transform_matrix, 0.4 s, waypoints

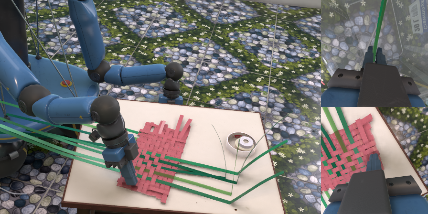R 779 -118 449, 39 13 -91, 34 -94 1, 0. L 476 362 202, 25 -26 -93, -69 -72 1, 11. Camera 1404 -740 1373, -53 60 -60, 69 72 10
right matrix: 0.856 0.337 0.391 0.779 0.310 -0.941 0.132 -0.118 0.413 0.008 -0.911 0.449; gripper: 0.000
left matrix: 0.676 -0.691 0.254 0.476 -0.640 -0.723 -0.260 0.362 0.364 0.013 -0.931 0.202; gripper: 0.011

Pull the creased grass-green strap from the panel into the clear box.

right matrix: 0.861 0.339 0.379 0.779 0.311 -0.941 0.135 -0.117 0.403 0.002 -0.915 0.439
left matrix: 0.677 -0.691 0.253 0.476 -0.641 -0.722 -0.260 0.362 0.362 0.014 -0.932 0.203; gripper: 0.028
